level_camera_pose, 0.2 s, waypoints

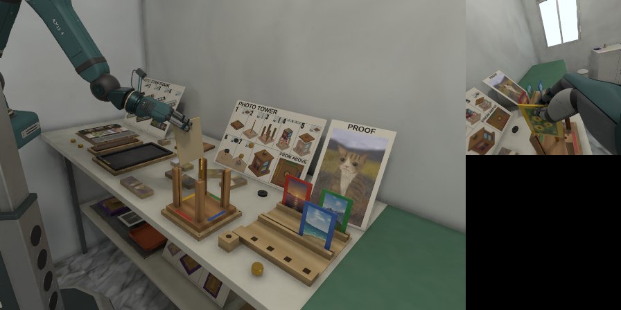R -123 249 806, 69 55 47, 59 -5 -81, 0, tips 15 38 124, 21 51 126, 4 53 125. Base. Camera 535, 2 39 92, 100 -5 0
R469562451569555547559495419000t500500500i500500500m500500500 B500500500

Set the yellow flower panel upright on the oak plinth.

R469564452569555547559496419000t502515495i498488495m501497499
